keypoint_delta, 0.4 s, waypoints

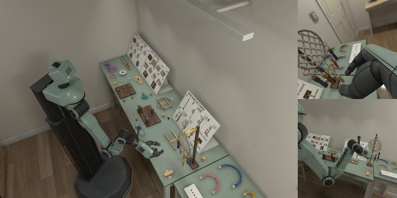R -15 1255 814, 70 56 44, 40 20 -89, 15, tips 20 32 149, 20 80 151, 8 53 89, -14 48 79. Base. Camera 1519, -5 70 71, 100 7 0

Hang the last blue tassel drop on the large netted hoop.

done
